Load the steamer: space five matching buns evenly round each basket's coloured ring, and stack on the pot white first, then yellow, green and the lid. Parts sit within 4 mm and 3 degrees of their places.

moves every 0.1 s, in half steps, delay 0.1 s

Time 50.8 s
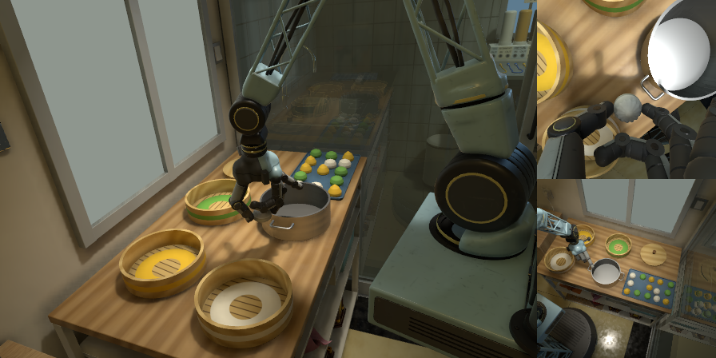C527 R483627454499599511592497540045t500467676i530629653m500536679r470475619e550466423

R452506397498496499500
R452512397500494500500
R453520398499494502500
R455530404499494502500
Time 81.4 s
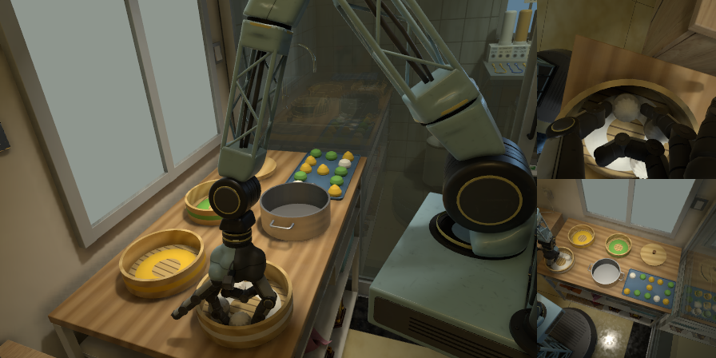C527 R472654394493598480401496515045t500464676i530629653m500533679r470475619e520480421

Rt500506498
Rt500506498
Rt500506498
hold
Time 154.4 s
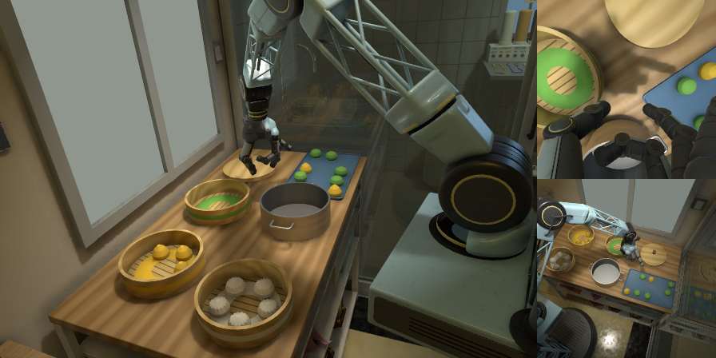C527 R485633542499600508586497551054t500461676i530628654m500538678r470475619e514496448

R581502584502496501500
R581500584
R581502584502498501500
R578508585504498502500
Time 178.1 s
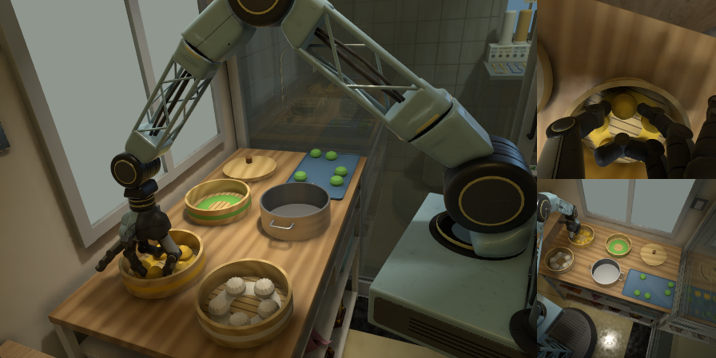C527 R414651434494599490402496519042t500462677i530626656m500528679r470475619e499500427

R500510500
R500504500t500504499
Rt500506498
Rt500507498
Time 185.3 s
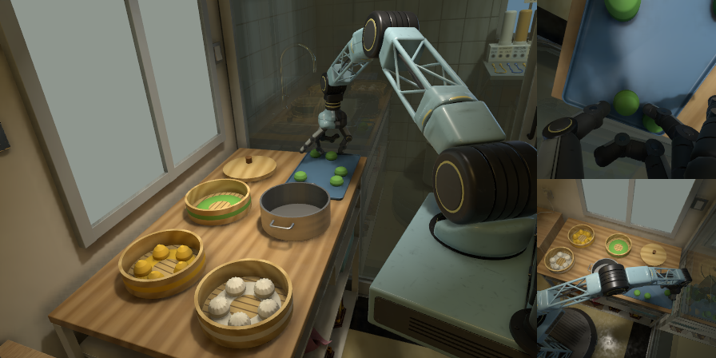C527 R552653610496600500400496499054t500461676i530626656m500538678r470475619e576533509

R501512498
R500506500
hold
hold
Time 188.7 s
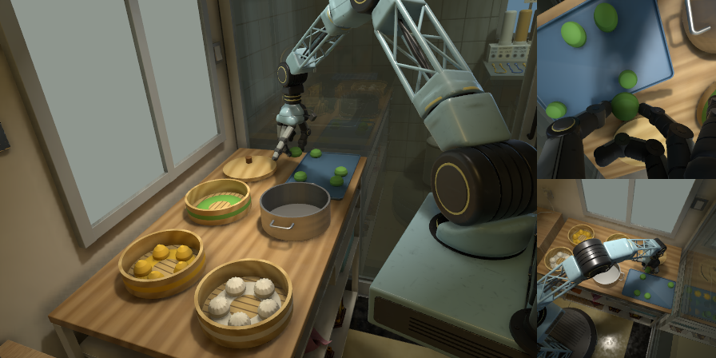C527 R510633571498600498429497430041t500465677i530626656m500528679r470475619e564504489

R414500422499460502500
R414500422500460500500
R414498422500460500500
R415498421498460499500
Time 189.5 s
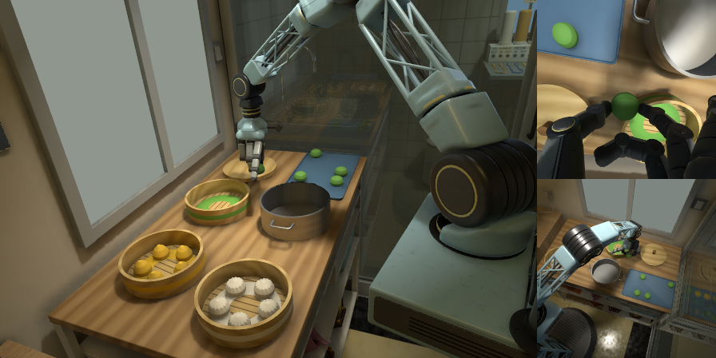C527 R475633539499600496478496402041t500465677i530626656m500528679r470475619e551500481

R425512432500464500500
R445522447500470500500
R465526469500480500500
R484522486
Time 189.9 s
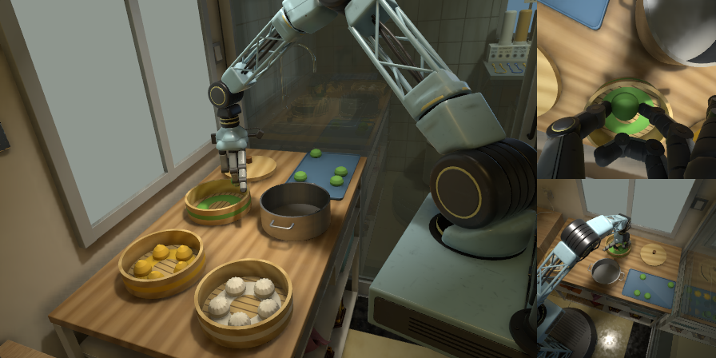C527 R460635526500600497504496400041t500465677i530626656m500528679r470475619e543501479

R497512497
hold
hold
hold
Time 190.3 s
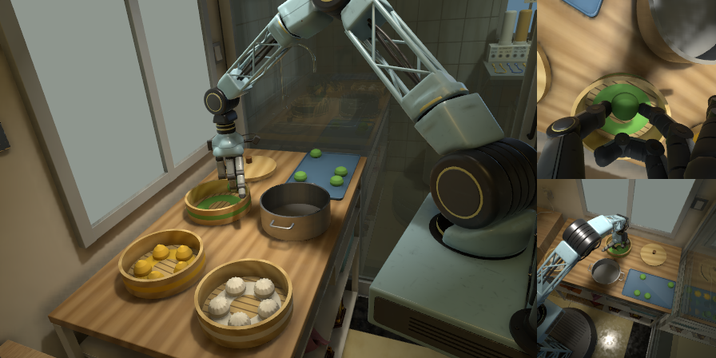C527 R459638524500600496507496400041t500465677i530626656m500528679r470475619e541503480

R498520504t500501499m500494498
R499542508m500493499
R499564508t500503498m500493498
R498566505t500505498m500493498
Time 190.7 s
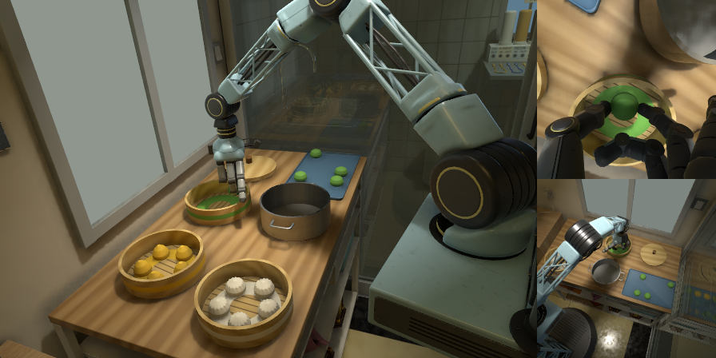C527 R458644525500600496507496400041t500463676i530626656m500528679r470475619e540505481

R499552502t500507498m500493498
R499536502t500509498
R502518501
R500510500
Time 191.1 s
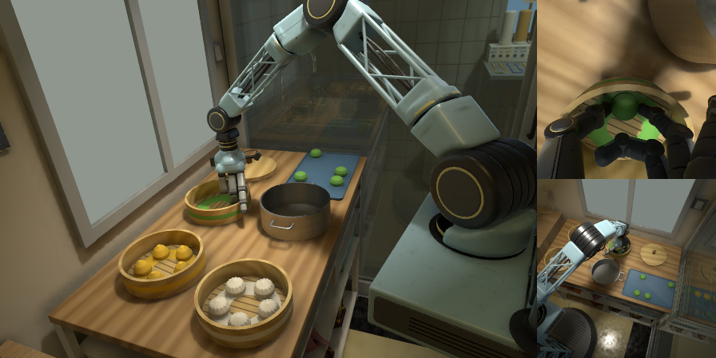C527 R458653525500600496507496400041t500464675i530626656m500528679r470475619e537512485

R500504500
hold
hold
Rt500499500m500505500
Rt500499500
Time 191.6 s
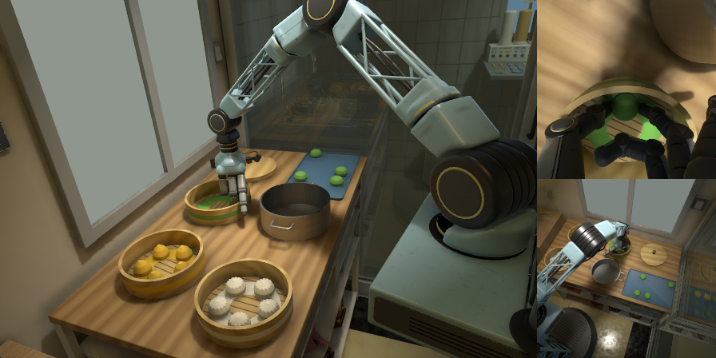C527 R458654525500600496507496400041t500465675i530626656m500529679r470475619e537512485

Rt500501500
Rm500505500
Rt500499500
hold
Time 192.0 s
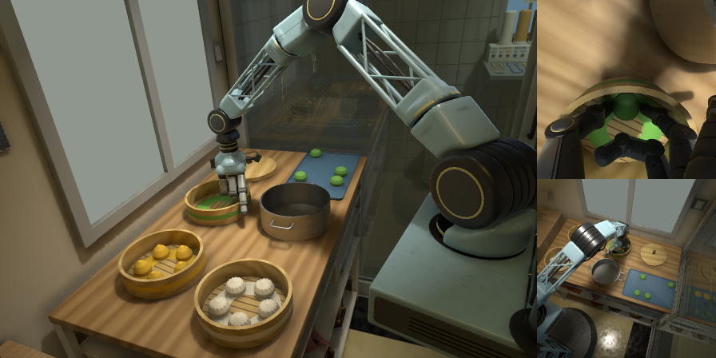C527 R458654525500600496507496400046t500465675i530626656m500534679r470475619e537512485

hold
Rt500498500m500501499
Rt500498501m500501499
hold
Rt500498501m500501500
Rt500499500m500501500
hold
R500488500
R500466500
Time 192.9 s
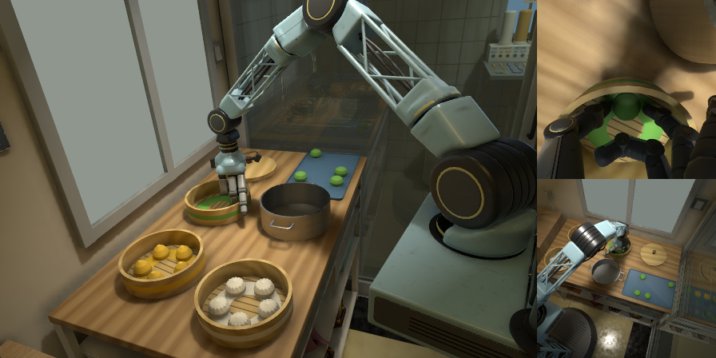C527 R458654525500600496507496400053t500462676i530626656m500538678r470475619e537512485

R505438502500502500500
R516414507501506498500
R538412517501514498500
R566430529500524496500
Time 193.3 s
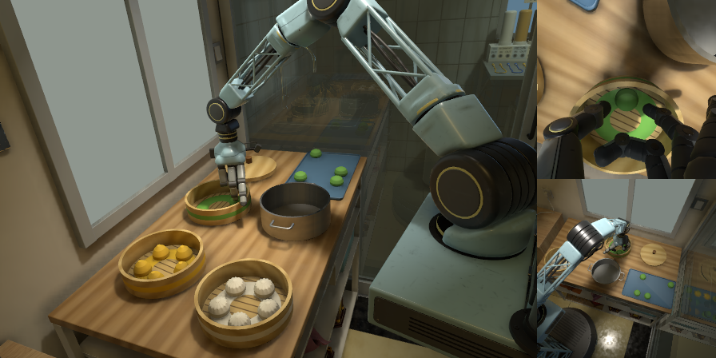C527 R460644526500600497506497400053t500462676i530626656m500538678r470475619e540506482

R591458542499532493500
R603480550497534492500
R605492549498532495500
R605496549498532495500
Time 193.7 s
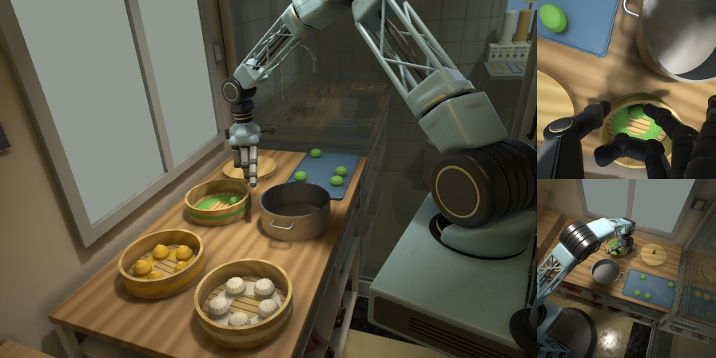C527 R478633535504600496483496402053t500462676i530626656m500538678r470475619e552497480

R607498550499532493500
R604500551497532492500
R604502551497532492500
R605500549496532494500
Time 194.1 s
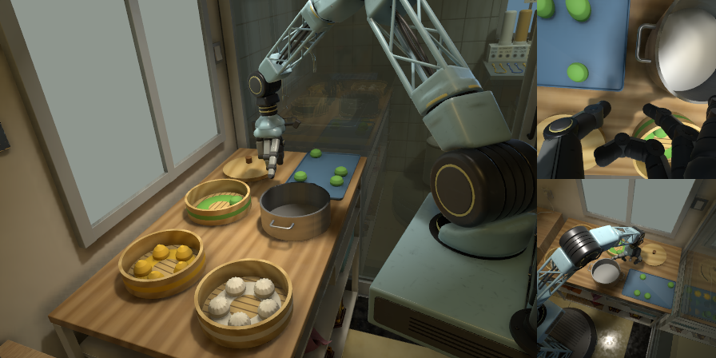C527 R497633544506600494464496407053t500462676i530626656m500538678r470475619e558496481

R605500549498534495500
R605500549498534495500
R605502549496532494500
R605502549496532494500
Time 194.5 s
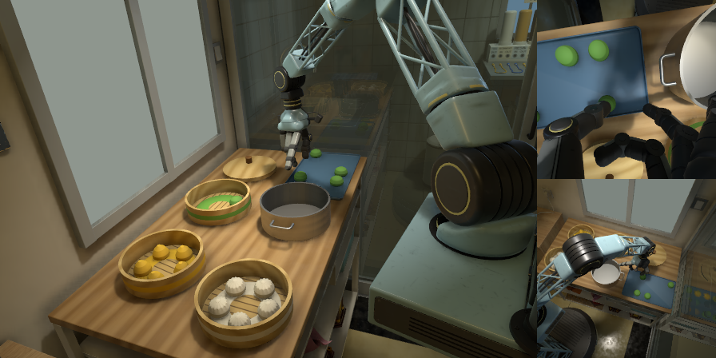C527 R518633554508599490443496418053t500462676i530626656m500538678r470475619e566496483

R604506551496532494500
R604510551496532494500
R600518547495532496500
R594530544495530496500
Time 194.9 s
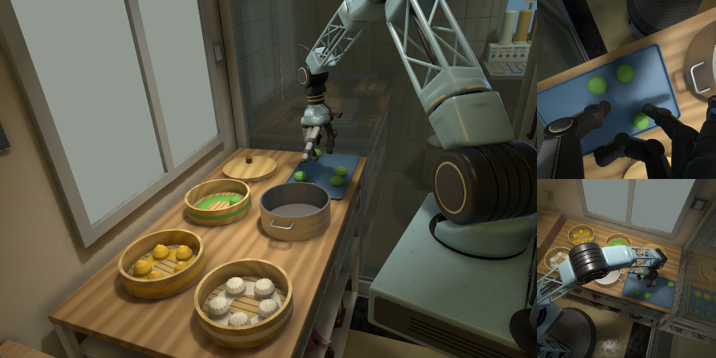C527 R539634564509598485426496433053t500462676i530626656m500538678r470475619e573500488

R573536533497526497500
R543540521497518497500
R519530511499512497500
R505518502
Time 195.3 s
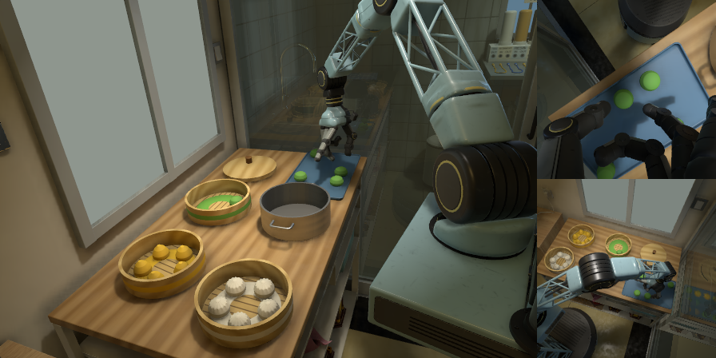C527 R555640571507598480414496448053t500462676i530626656m500538678r470475619e578507494

hold
hold
hold
R498514499
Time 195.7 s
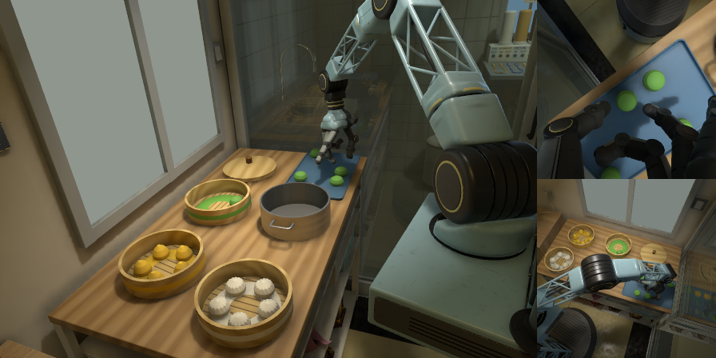C527 R555643571508598480413497450053t500462676i530626656m500538678r470475619e578508495

R498530499
R498546499
R498550499
R498542499
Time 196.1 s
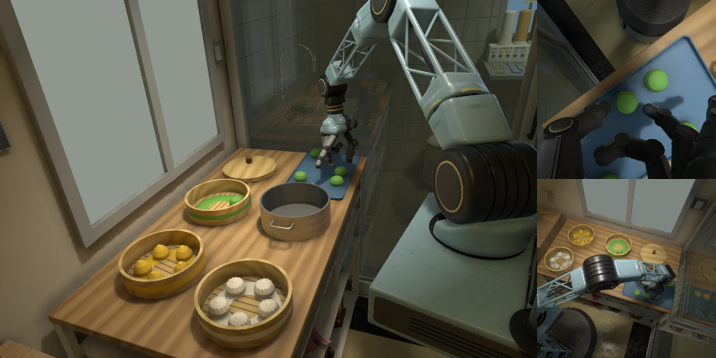C527 R555648571508598480413497450053t500462676i530626656m500538678r470475619e578511497

R500532500
R500520500
R500510500
R500504500
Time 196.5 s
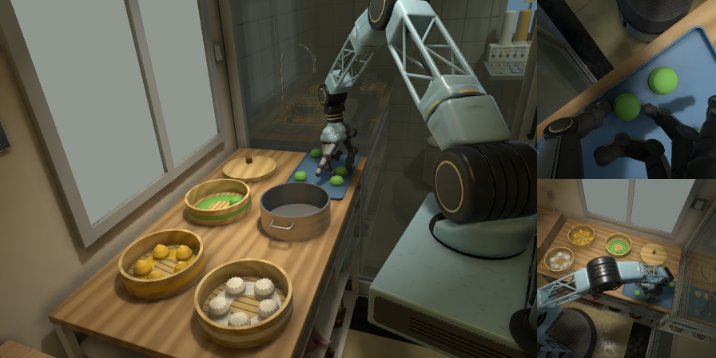C527 R555655571508598480413497450053t500462676i530626656m500538678r470475619e577515500

hold
hold
hold
Rt500504500m500494500
hold
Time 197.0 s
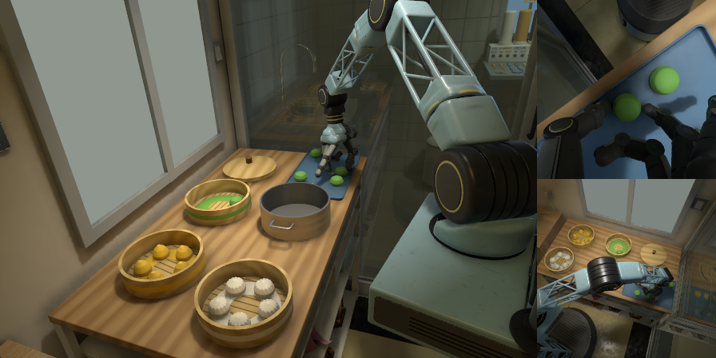C527 R555656571508598480413497450053t500462676i530626656m500538678r470475619e577515500

hold
Rm500494500
Rm500494500
Rm500494500
Rm500494500
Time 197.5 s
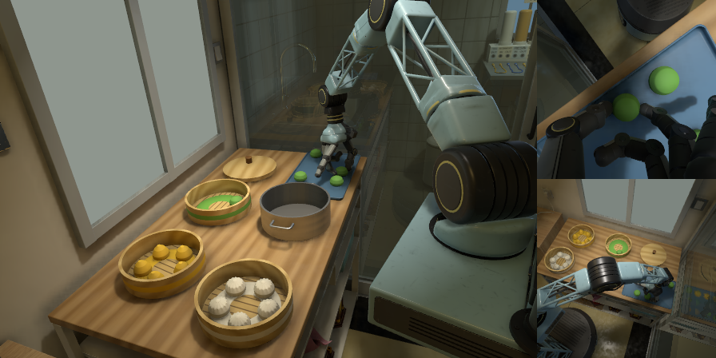C527 R555656571508598480413497450042t500465676i530626656m500530679r470475619e577515500

Rm500493499
Rt500502499m500492498
Rt500503499m500491498
Rt500505498
Rt500506498
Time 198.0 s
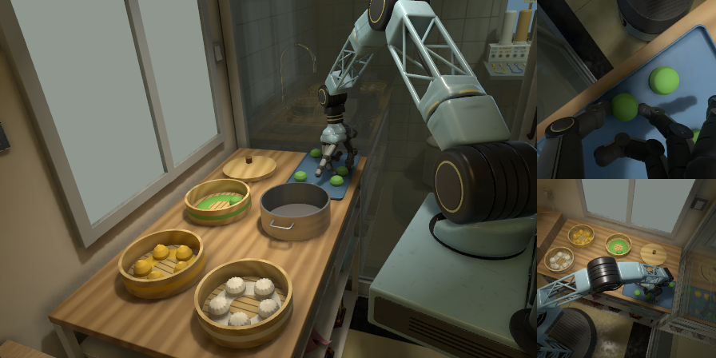C527 R555656571508598480413497450041t500464676i530626656m500528679r470475619e577515500

hold
R498486499
R498464499
R488436492
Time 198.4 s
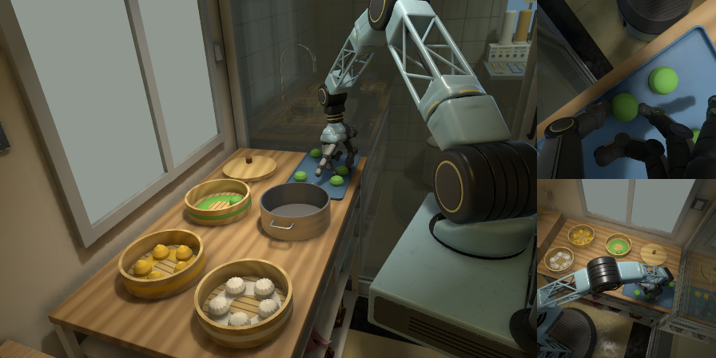C527 R555654571508598480413497450040t500464675i530626656m500528679r470475619e577515499

R469414482
R440414467500502500500
R419432455500504500500
R404456446
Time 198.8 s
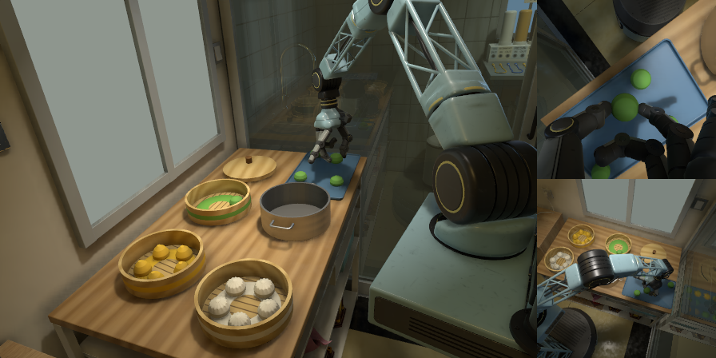C527 R547638567507598481413497451040t500464675i530626656m500528679r470475619e576505493

R397472441497502501500
R395482440499502502500
R395492440500504500500
R395496440
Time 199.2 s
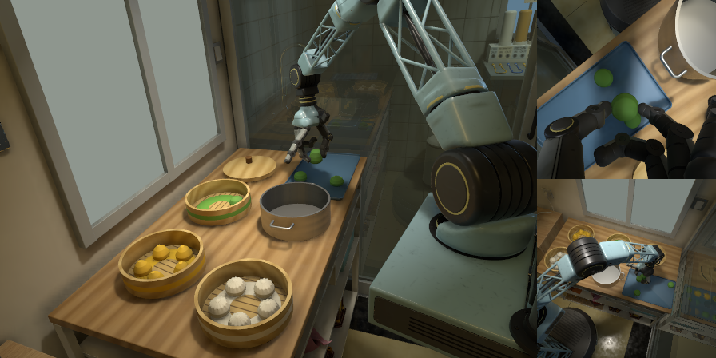C527 R526633555507598481412497453040t500464675i530626656m500528679r470475619e567499486

R393498439497502501500
R395498440499502502500
R394500442499504502500
R393500439
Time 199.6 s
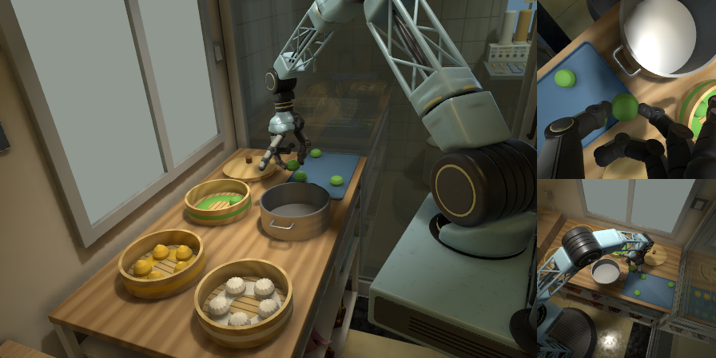C527 R505633543506598480411497454040t500464675i530626656m500528679r470475619e557497481

R393500439
R395500440500502500500
R395500440500504500500
R395500440
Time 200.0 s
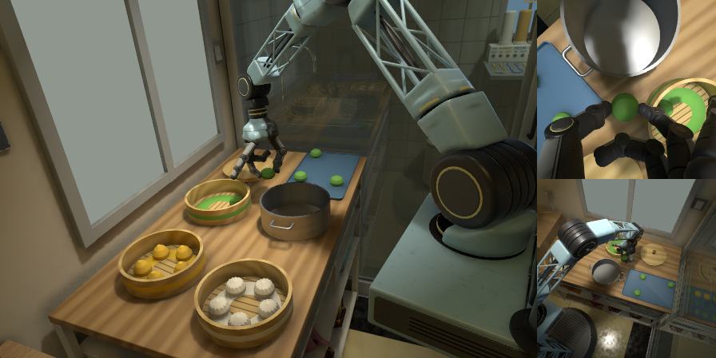C527 R483633530506598480410497456040t500464675i530626656m500528679r470475619e546498477

R394498442499502502500
R395500440499502502500
R395506440499504502500
R408516446
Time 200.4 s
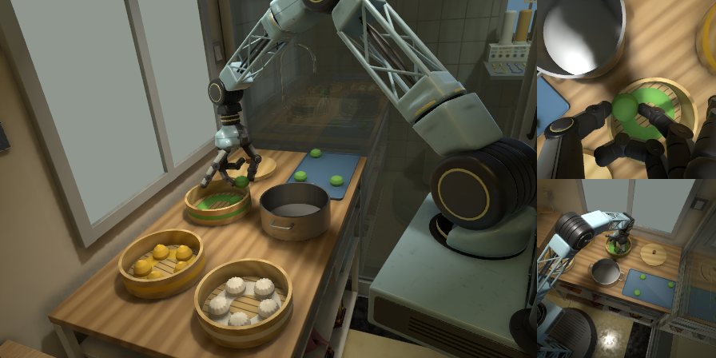C527 R462633518506598480409496458040t500464675i530626656m500528679r470475619e535500473

R430526460
R459528475500502500500
R483520490
R496510498
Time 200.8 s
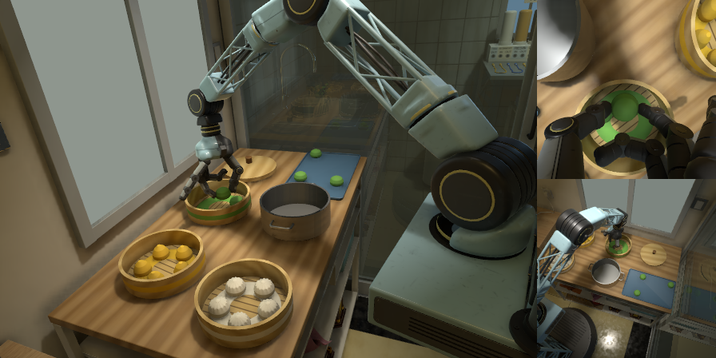C527 R449638511506598479409497459040t500464675i530626656m500528679r470475619e526505472

hold
hold
R500500500
hold
R500504500t500501501m500495499
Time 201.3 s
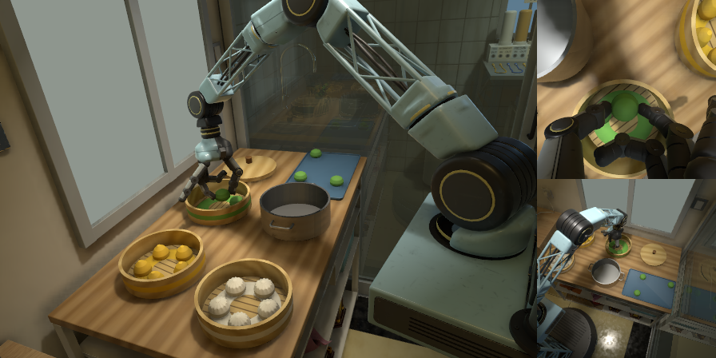C527 R449639511505598479409496460040t500464675i530626656m500528679r470475619e525506472

R500520500t500502501m500493498
R499538502t500504501
R499556502t500506500m500493498
R500560500t500508499m500493498
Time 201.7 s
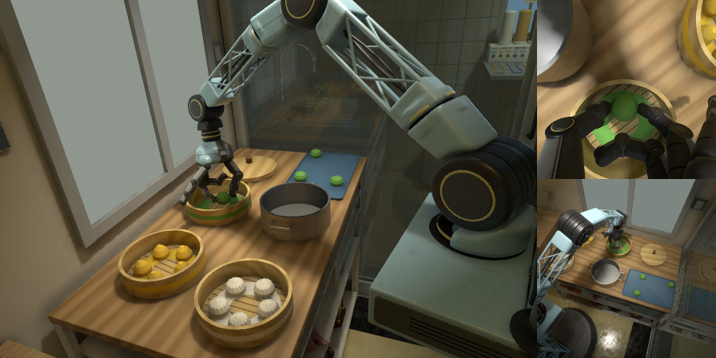C527 R449643511505598479409496460041t500463677i530626656m500527679r470475619e524508473

R501550498t500510498
R500532500
R500518500
R500512500
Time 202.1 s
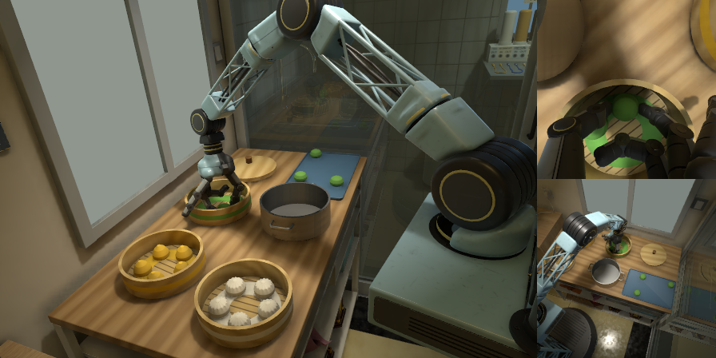C527 R449653511505598479409496460040t500465677i530626656m500529679r470475619e521513476

hold
hold
hold
Rt500492500m500505500
hold
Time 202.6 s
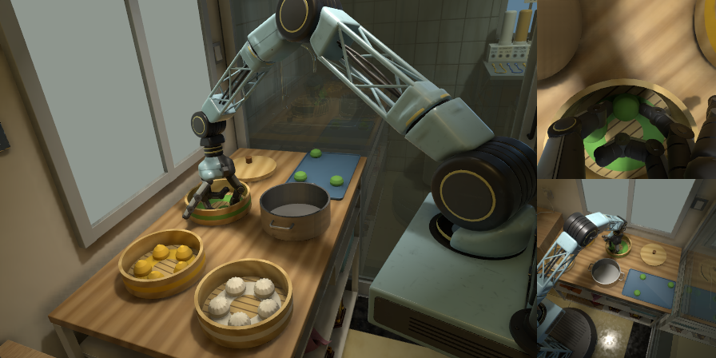C527 R449654511505598479409496460040t500466677i530626656m500529679r470475619e521514476

hold
Rt500495500m500504500
Rt500500499m500504500
Rm500503500
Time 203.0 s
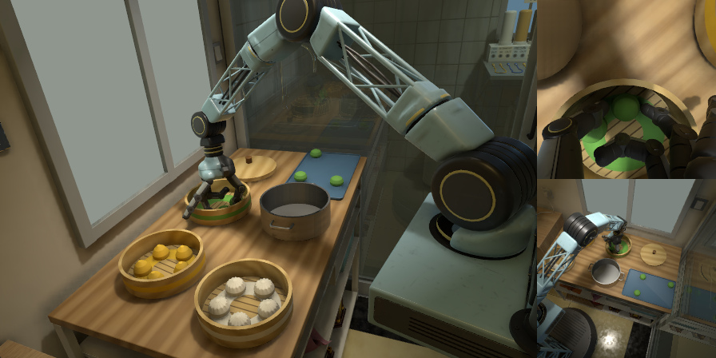C527 R449654511505598479409496460054t500459676i530626656m500536679r470475619e521514476

Rt500502500m500503499
Rt500502500
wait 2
R500476500
R502450501
R511418509
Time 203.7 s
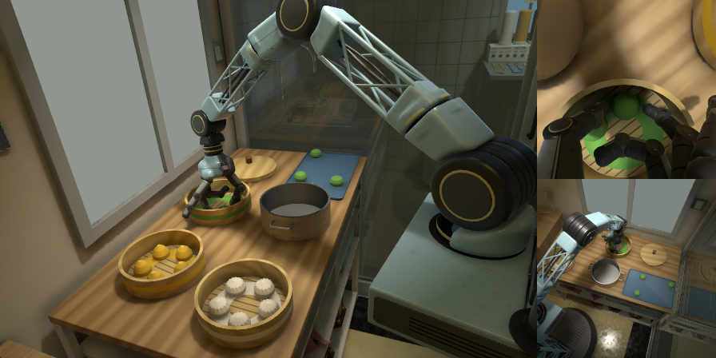C527 R449651511505598479409496460054t500461676i530626656m500539678r470475619e521514476

R524408520
R549420542
R573448561
R588476574
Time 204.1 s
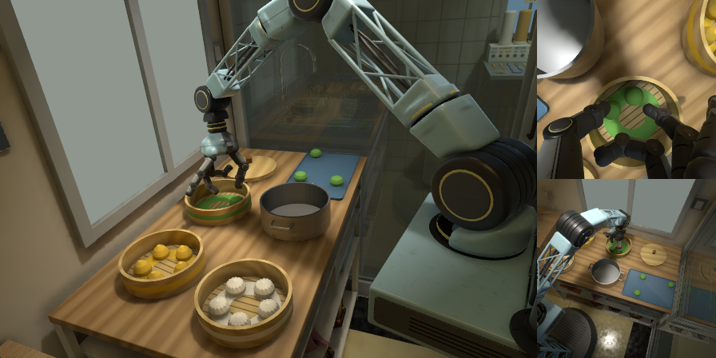C527 R456635517505598480409496460054t500461676i530626656m500539678r470475619e528504473

R592488578
R593496576
R593500576
R591502576
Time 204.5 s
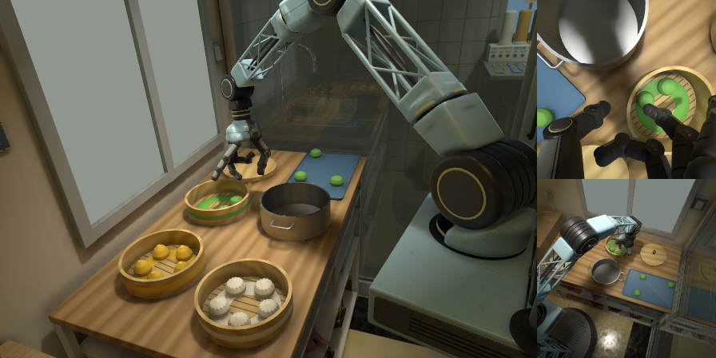C527 R474633532505598479409496460054t500461676i530626656m500539678r470475619e539502478

R591500576
R593500576
R595504577
R592508578
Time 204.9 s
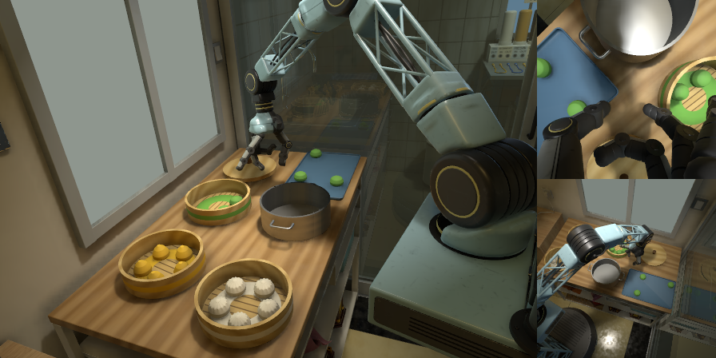C527 R493633548505598479409496460054t500461676i530626656m500539678r470475619e548504484

R589512575
R583522570
R575534562
R552540545
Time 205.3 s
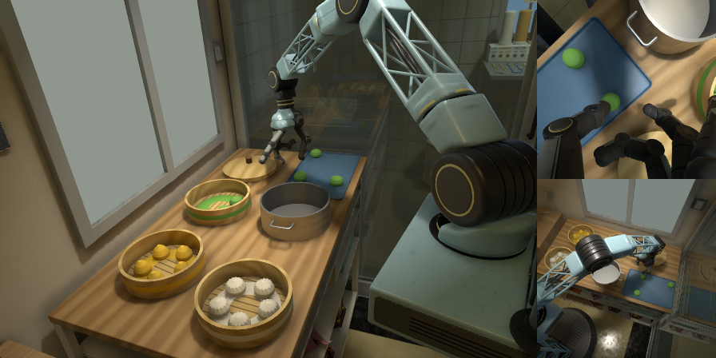C527 R511636563505598479409496460054t500461676i530626656m500539678r470475619e557508491

R529540524
R508524508
hold
hold
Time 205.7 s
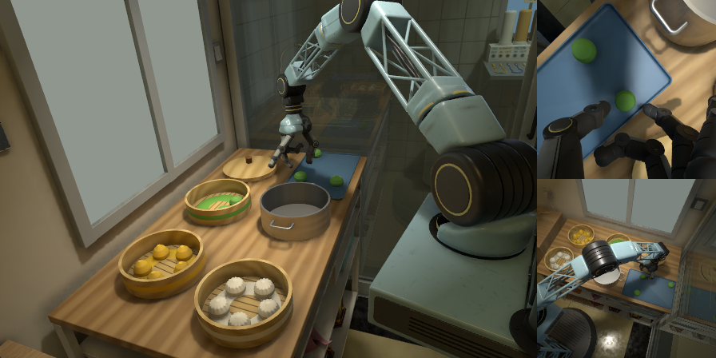C527 R516643568505598479409496460054t500461676i530626656m500539678r470475619e559514496

R501498498
hold
R500508500
R499522502
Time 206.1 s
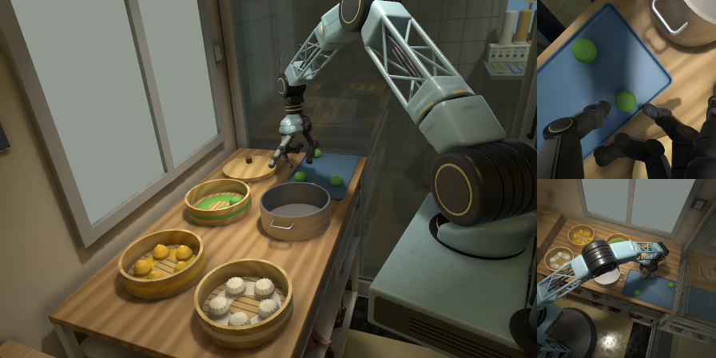C527 R516643568505598479409496460054t500461676i530626656m500539678r470475619e559514496

R499540502
R502550501
R500548500
R500536500
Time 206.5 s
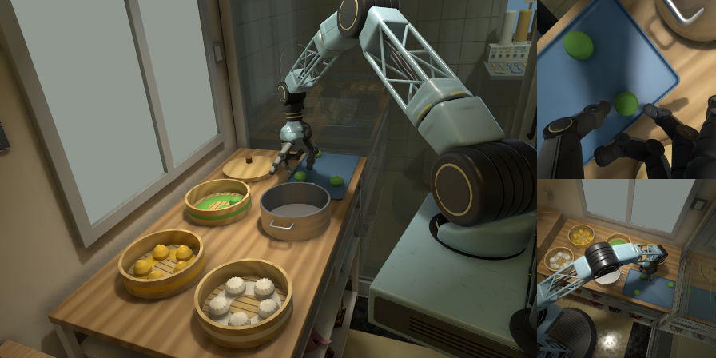C527 R516651568505598479409496460054t500461676i530626656m500539678r470475619e558518498

R498524499
R500516500
R500508500
hold
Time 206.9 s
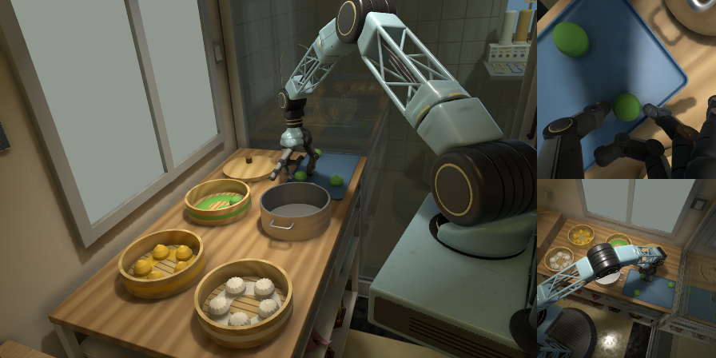C527 R516656568505598479409496460054t500461676i530626656m500539678r470475619e558521500

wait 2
Rt500504500m500495501
hold
Rm500495500
Rm500493500
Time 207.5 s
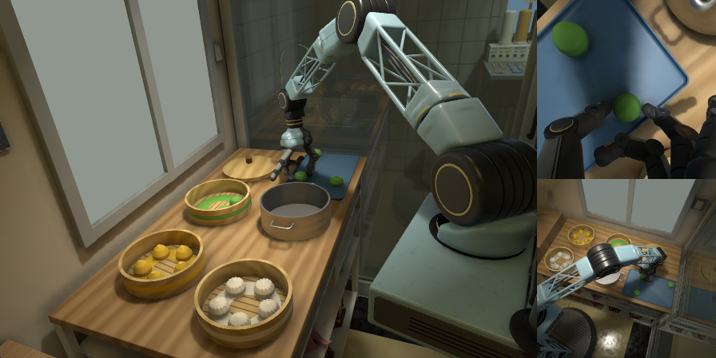C527 R516656568505598479409496460049t500463676i530626656m500536679r470475619e558521500

Rm500493500
Rm500494500
Rt500501500m500493499
Rt500502500m500491498
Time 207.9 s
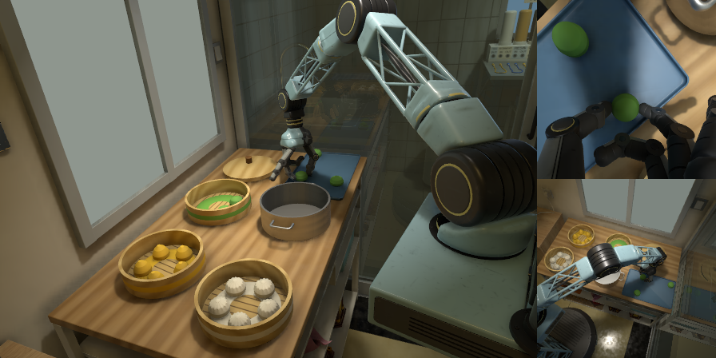C527 R516656568505598479409496460042t500464676i530626656m500529679r470475619e558521500

Rt500503499
Rt500505499m500491498
Rt500506498
Rt500507498
hold
R500488500
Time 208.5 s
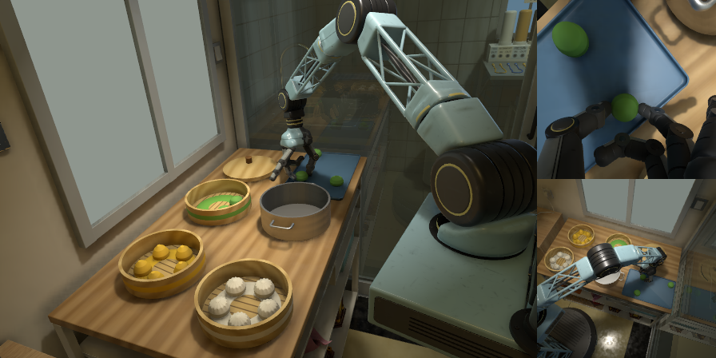C527 R516656568505598479409496460040t500464676i530626656m500528679r470475619e558521500

R498468499
R490442493500506500500
R477420483500518500500
R456418472500530500500
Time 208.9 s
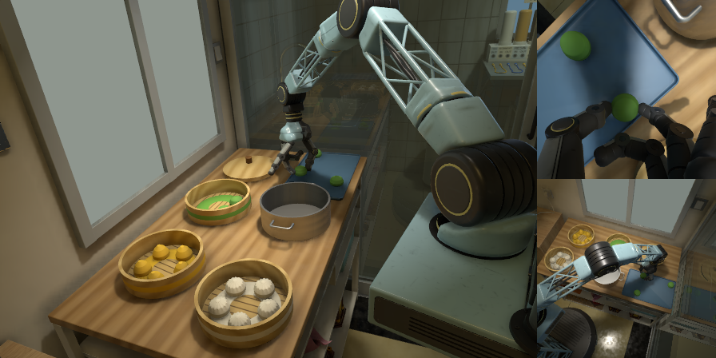C527 R515648567504598479407496462040t500465676i530626656m500528679r470475619e558518498

R435430458500536500500
R420452449500538500500
R409466444500538500500
R408478441498538499500
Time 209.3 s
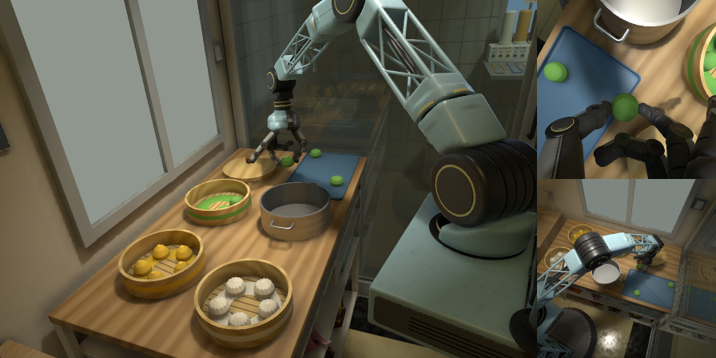C527 R501635558499598479401496487040t500465676i530626656m500528679r470475619e554508490

R408488441498536499500
R408496441499536502500
R406496441499538502500
R405498438499538502500
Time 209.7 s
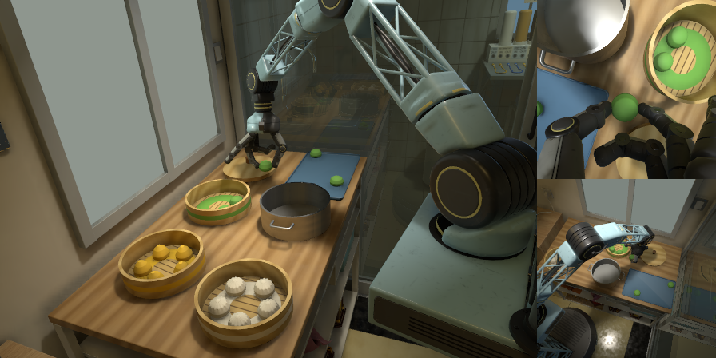C527 R482633546494598480401497513040t500465676i530626656m500528679r470475619e545504483

R404500440500536500500
R407500439500536500500e446490459
R407498439499538502500
R406498441501538503500
